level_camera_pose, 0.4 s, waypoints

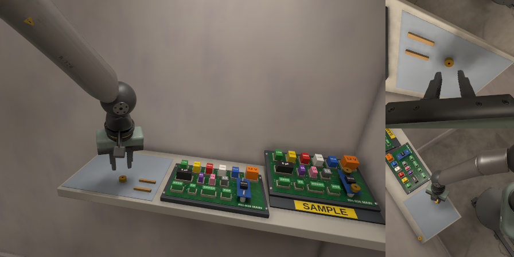R -183 341 551, -12 94 32, -94 0 -35, 31. Base. Camera 401, 2 37 93, 100 -6 0
R454585388488594532406500465031 B500500500

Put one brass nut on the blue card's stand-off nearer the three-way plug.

R454595388
